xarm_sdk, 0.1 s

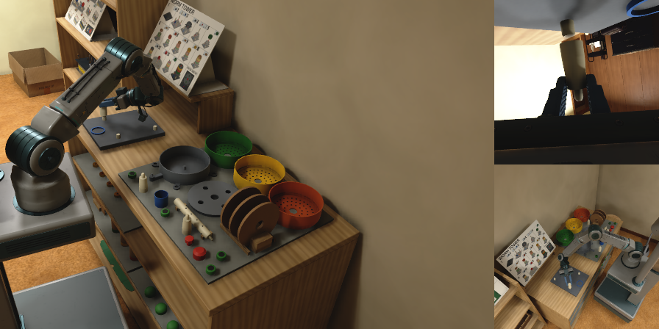R 353 501 98, -74 58 -36, -64 -77 8, 24. Camera 21 -1099 942, 45 69 -57, 87 -48 11
arm.set_servo_cartesian([353.1, 500.6, 97.6, 167.1, 68.6, -51.8])
arm.set_gripper_position(187)

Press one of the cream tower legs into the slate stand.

arm.set_servo_cartesian([353.7, 499.9, 94.5, 169.8, 68.5, -49.3])
arm.set_gripper_position(92)
